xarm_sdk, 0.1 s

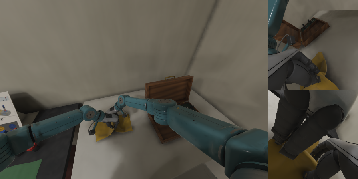R 544 16 816, 0 0 -100, 27 96 0, 37, tips 15 20 124, 24 73 125, 7 72 125. L 454 10 865, 0 0 -100, -12 99 0, 0, tips 14 -36 125, 24 -51 126, 7 -51 126. Base. Camera 127 -26 1440, 73 -23 -64, -31 -95 0
right.set_servo_cartesian([543.9, 15.7, 815.6, 179.7, 0.0, 164.2])
right.set_gripper_position(329)
right.move_thumb(15.0, 20.0, 124.3)
right.move_index(23.6, 72.6, 125.2)
right.move_middle(6.7, 71.6, 124.8)
left.set_servo_cartesian([454.2, 9.6, 864.7, -180.0, -0.1, -173.0])
left.set_gripper_position(0)
left.move_thumb(14.3, -36.3, 125.2)
left.move_index(23.7, -51.1, 125.8)
left.move_middle(7.5, -51.4, 125.8)
base.move(0.0, 0.0, 0.0)

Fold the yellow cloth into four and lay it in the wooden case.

right.set_servo_cartesian([543.3, 15.1, 812.8, 179.8, 0.0, 164.3])
right.set_gripper_position(265)
right.move_thumb(15.0, 23.2, 124.3)
right.move_index(23.6, 69.5, 125.2)
right.move_middle(6.7, 67.6, 124.8)
left.set_servo_cartesian([454.7, 9.7, 864.5, -180.0, -0.1, -173.0])
left.move_thumb(16.1, -51.6, 120.3)
left.move_index(22.3, -45.6, 123.6)
left.move_middle(6.3, -45.0, 122.7)
